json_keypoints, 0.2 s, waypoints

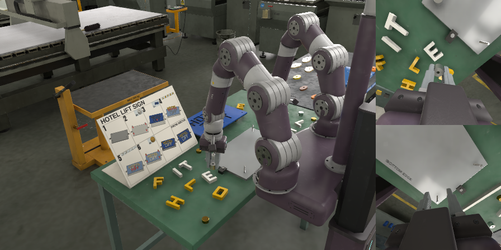R 332 -276 89, 1 1 -100, 82 -58 0, 41. L 361 116 91, 1 1 -100, -89 -45 -1, 22. Base. Camera -315 935 871, 61 -62 -49, -73 -68 -4
{"right": {"points": [331.1, -276.7, 209.3, 307.3, -257.9, 89.2, 357.5, -293.2, 89.4]}, "left": {"points": [360.6, 114.4, 211.4, 342.5, 106.1, 91.2, 380.3, 125.2, 91.6]}, "base": [0.0, 0.0, 0.000]}

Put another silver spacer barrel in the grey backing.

{"right": {"points": [305.4, -332.6, 208.4, 281.7, -314.1, 88.2, 329.9, -352.2, 88.5]}, "left": {"points": [333.7, 61.1, 211.2, 323.1, 57.4, 91.3, 342.9, 65.8, 91.2]}}
